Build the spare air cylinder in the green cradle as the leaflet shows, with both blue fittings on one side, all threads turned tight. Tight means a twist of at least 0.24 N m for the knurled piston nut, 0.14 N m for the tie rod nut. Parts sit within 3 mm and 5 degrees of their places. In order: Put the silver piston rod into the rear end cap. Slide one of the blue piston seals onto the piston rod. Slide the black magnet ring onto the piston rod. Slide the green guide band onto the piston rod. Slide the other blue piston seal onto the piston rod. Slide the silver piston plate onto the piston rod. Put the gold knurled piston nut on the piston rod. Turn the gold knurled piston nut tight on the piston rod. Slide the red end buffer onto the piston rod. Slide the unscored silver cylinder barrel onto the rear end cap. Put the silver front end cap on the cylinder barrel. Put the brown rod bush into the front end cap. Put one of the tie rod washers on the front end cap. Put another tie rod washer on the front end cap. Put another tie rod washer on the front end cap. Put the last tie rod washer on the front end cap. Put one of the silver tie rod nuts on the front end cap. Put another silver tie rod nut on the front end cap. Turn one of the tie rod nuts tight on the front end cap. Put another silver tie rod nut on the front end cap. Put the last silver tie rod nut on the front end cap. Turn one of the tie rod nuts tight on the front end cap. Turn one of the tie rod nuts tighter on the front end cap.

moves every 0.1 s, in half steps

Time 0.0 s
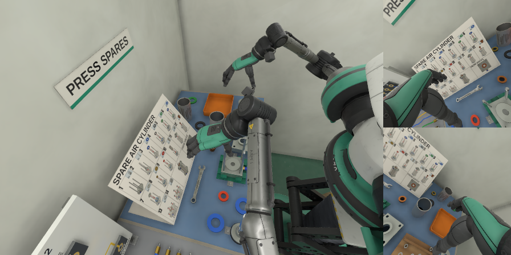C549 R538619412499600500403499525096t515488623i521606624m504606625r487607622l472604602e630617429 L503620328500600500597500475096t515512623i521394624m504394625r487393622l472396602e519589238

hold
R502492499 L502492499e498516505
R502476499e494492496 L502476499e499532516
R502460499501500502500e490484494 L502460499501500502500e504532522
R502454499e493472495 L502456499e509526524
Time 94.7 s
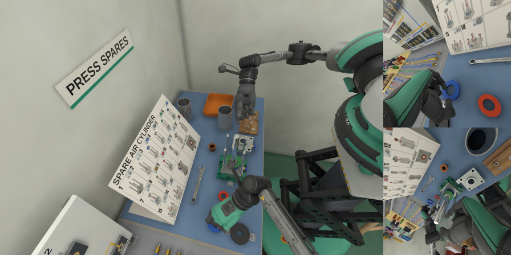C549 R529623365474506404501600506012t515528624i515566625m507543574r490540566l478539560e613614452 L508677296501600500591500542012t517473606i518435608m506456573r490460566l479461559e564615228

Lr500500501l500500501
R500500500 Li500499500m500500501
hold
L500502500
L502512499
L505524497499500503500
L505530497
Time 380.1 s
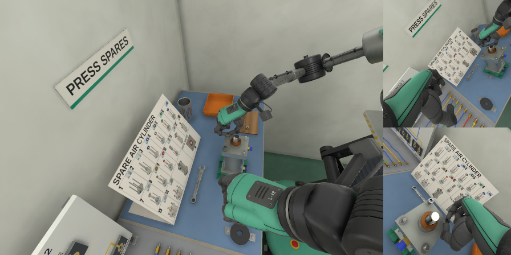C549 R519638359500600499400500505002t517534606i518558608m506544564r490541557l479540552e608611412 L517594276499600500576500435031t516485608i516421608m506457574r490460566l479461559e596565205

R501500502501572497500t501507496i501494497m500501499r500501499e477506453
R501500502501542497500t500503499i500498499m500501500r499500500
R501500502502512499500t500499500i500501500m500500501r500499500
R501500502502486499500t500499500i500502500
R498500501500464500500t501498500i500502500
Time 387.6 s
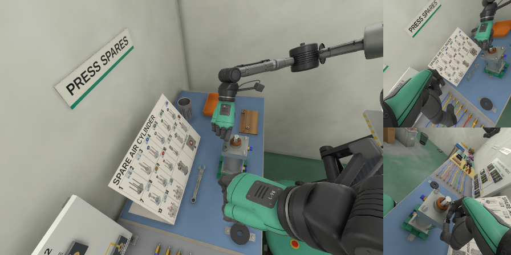C549 R519638358500600500478500402004t518533607i519560608m507543574r490540566l479539559e598598413 L516594277499600500576500435031t516485608i516421608m506457574r490460566l479461559e596565205

R499500498500488500500t500500499i500499499
R500500500500516500500t500504497i500497498m500500498r500501498l500500498
R501500502500536500500t500509496i501494497m500500497r500500497
R501498502502560499500i501493497m500500497l501500497
R501498502502582499500t501508497m500500497r500500497
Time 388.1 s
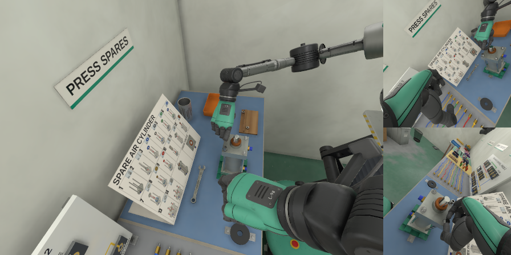C549 R519638358500600500459500409002t517534606i518558607m507543571r491540563l479539557e601599416 L516594277499600500576500435031t516485608i516421608m506457574r490460566l479461559e596565205

R501498502500590500500i501493497m500500497r500500497l501501497
R502498504499592498500t502509496m500500497
R502500504499592498500t502510496i502491496m500500497r499500497l500500498
R501500502500592500500m500500497l500500498
R503500501502592499500m500500497r500501497l500500498
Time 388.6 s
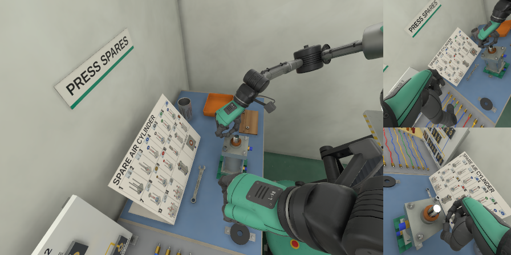C549 R519638359500600500404500471002t518534606i519558608m507543566r490540559l479540554e607604420 L517594276499600500576500435031t516485608i516421608m506457574r490460566l479461559e596565205

R503500501501592497500
R503500501501586497500t501509495i501491495m500501498r500501498l500501498
R503500501501572497500t501507496i501493496l500501499
R501500502502542499500t500502499i500498499m500500501r500500501l500500501e484500472
Rt500499500i500501500
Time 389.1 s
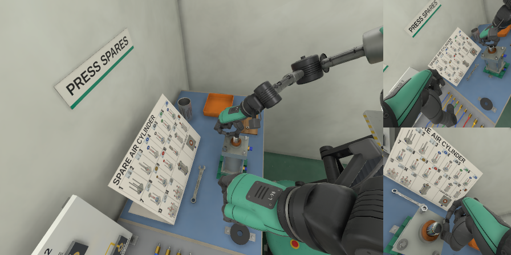C549 R519638359500600500407500537002t517534607i520558608m507544564r490541557l478541552e603608409 L516594276499600500576500435031t516485608i516421608m506457574r490460566l479461559e596565205

R501500502499502498500t500499500i500502500
R501502502499500498500t500498500i500502500
Rt500497501i500503500
R500500500t501497501
R500500500500498500500t500498500i499503500m500500501r500499501l500499501
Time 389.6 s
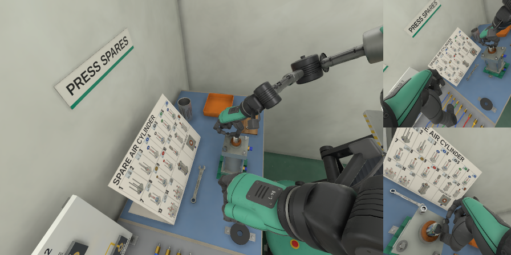C549 R519638359500600500407500538007t518530608i519561608m507544565r490541558l478540553e603608409 L517594276499600500576500435031t516485608i516421608m506457574r490460566l479461559e596565205

R500500500500484500500t500500499m500500505r500498503l500499503
R500502500500464500500m500500506r500498503l500499504
R500500500500440500500m499500506r499501504
R500500500500420500500i499500500m499500504r500501504l501500503
R497498499499410503500m500500503
